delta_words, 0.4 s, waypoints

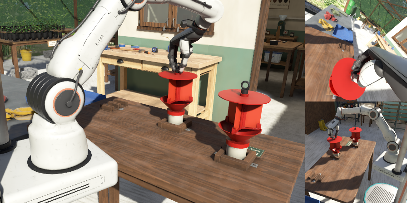R 123 249 1264, -4 100 3, -54 -4 84, 14, tips 22 48 176, 33 82 177, 9 84 177, -14 59 81, -31 59 74. Base. Camera 1392, 1 31 95, 100 -4 0

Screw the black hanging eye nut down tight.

R left 1 tipaway 1 cw 34 tipright 1 close 14t501519494i499492497m499489496r500502498l500500499 B500500500
